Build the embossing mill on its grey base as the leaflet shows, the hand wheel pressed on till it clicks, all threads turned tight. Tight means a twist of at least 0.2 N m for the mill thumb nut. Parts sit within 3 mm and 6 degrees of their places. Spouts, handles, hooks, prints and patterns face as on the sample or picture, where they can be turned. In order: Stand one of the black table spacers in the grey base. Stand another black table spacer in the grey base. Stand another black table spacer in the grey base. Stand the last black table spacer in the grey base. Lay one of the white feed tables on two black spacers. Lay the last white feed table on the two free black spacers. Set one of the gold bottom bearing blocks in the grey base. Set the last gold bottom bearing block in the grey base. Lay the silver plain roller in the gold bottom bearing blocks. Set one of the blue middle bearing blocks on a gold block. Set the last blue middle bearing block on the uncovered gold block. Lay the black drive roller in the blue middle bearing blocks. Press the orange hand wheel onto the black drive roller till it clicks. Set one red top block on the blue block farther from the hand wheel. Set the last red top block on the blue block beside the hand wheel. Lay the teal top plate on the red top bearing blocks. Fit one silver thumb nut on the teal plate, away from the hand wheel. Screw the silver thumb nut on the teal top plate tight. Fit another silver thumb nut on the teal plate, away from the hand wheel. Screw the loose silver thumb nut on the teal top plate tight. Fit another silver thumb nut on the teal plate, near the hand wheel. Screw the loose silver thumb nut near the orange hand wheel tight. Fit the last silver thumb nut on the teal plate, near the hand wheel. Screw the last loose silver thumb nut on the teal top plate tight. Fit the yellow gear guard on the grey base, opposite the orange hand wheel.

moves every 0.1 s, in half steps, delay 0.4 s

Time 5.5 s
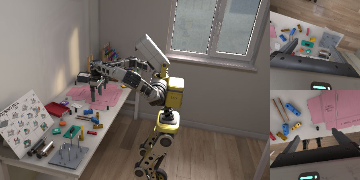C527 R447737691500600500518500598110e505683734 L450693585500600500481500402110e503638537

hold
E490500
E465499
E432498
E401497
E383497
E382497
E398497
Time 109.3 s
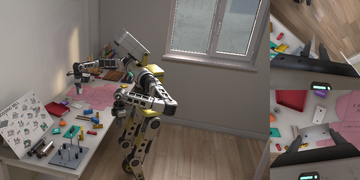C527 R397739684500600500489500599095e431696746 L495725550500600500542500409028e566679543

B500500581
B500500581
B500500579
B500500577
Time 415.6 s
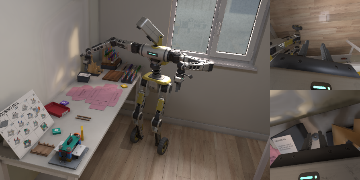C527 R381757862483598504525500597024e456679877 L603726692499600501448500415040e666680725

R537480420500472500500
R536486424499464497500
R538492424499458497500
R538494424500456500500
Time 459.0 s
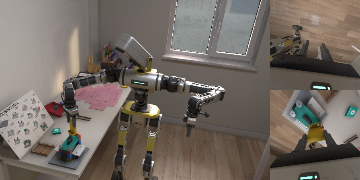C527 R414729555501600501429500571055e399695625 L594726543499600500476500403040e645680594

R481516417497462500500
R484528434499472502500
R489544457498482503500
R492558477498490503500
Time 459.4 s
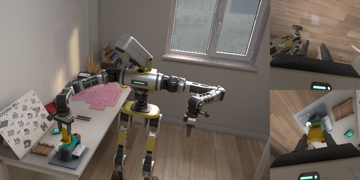C527 R409729530501600501408500539055e411689600 L594726543499600500476500403040e645680594

R493568493
R497568498
R500562500
R500552500
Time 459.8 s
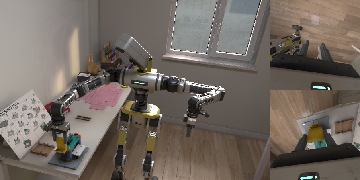C527 R407738520500600501403499524055e421689590 L594726543499600500476500403040e645680594

R500536500
R500522500
R500510500
hold
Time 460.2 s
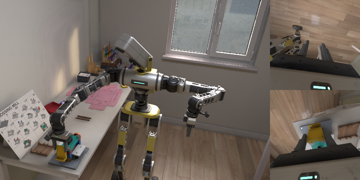C527 R407751520499600501403499524055e423694590 L594726543499600500476500403040e645680594

hold
hold
hold
hold
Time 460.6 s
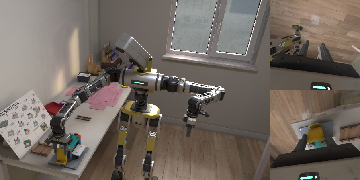C527 R407754520499600500403499524055e423696590 L594726543499600500476500403040e645680594

hold
R502500504
R501502508
R502504511501500498500
R502504514
R503502512
R503504512
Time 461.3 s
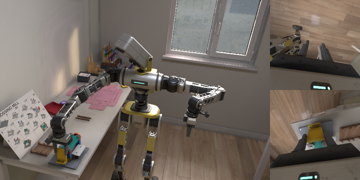C527 R407754520499600500403499524055e423696590 L594726543499600500476500403040e645680594

R501508508
R500512503
R500512500
R500512500
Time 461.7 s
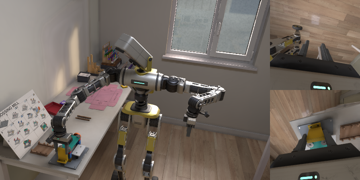C527 R407755524500600501403500524055e419698594 L594726543499600500476500403040e645680594

hold
hold
hold
R500502500
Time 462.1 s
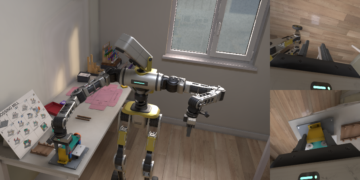C527 R407758524500600501403500524055e419699595 L594726543499600500476500403040e645680594

R500504500
R502508501
R502510501
R500508500
hold
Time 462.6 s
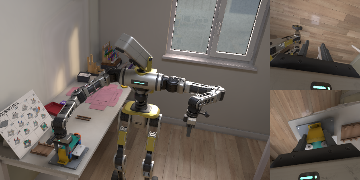C527 R407759524500600501403500524055e419700595 L594726543499600500476500403040e645680594

R500502500
hold
hold
R500502500498500499510
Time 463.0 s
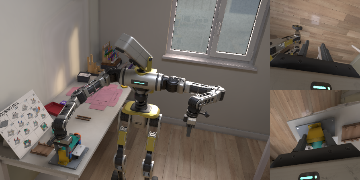C527 R407760524500600501403500524055e420700595 L594726543499600500476500403040e645680594

hold
hold
hold
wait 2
R500490500
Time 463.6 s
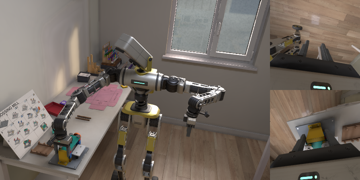C527 R408761524500600500403500524065e419701595 L594726543499600500476500403040e645680594

R500478500
R499460502
R500446507
R504438522
R506440543
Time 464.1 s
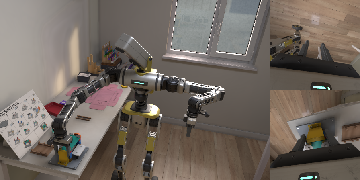C527 R408758524500600500403500524065e419700595 L594726543499600500476500403040e645680594

R506448566
R509458583
R511464594e449492581
R513466598e454486585
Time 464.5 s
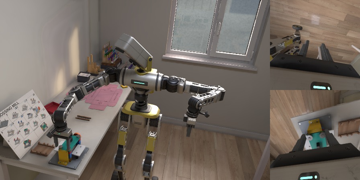C527 R408747528500600500403500524065e415697598 L594726543499600500476500403040e645680594

R514466601e461482585
R512466600
R512468600
R513468598
